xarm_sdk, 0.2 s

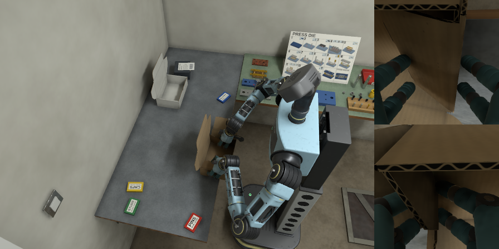R 364 -135 25, 28 -2 -96, 5 100 0, 0, tips 17 -10 127, 19 6 128, -19 4 128, -19 -10 131. L 378 55 61, 41 -25 -88, 14 97 -21, 54, tips 19 34 131, 19 -36 131, -19 -34 131, -19 34 131. Base. Camera 249 813 1462, 19 -58 -79, -97 -24 -6
right.set_servo_cartesian([364.4, -134.8, 25.1, -179.9, 16.5, 177.0])
right.set_gripper_position(0)
right.move_thumb(17.1, -10.0, 126.8)
right.move_index(18.6, 5.7, 128.2)
right.move_middle(-18.6, 4.2, 127.7)
right.move_ring(-18.6, -10.1, 130.9)
left.set_servo_cartesian([378.0, 54.9, 61.3, -166.6, 25.2, 177.7])
left.set_gripper_position(414)
left.move_thumb(18.5, 34.3, 131.1)
left.move_index(18.6, -36.3, 131.2)
left.move_middle(-18.6, -34.4, 131.0)
left.move_ring(-18.6, 33.9, 131.1)
base.move(0.0, 0.0, 0.0)

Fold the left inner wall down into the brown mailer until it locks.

right.set_servo_cartesian([364.4, -134.6, 25.0, -179.9, 16.6, 177.0])
right.move_thumb(17.1, -6.7, 125.3)
right.move_index(18.6, 1.1, 126.4)
right.move_middle(-18.6, -11.3, 118.1)
right.move_ring(-18.6, 5.0, 123.5)
left.set_servo_cartesian([383.0, 58.5, 52.3, -172.3, 33.1, 178.5])
left.set_gripper_position(390)
left.move_thumb(18.5, 29.3, 131.1)
left.move_index(18.6, -37.2, 131.2)
left.move_middle(-18.6, -29.4, 131.0)
left.move_ring(-18.6, 28.9, 131.1)
base.move(0.0, 0.1, 0.0)
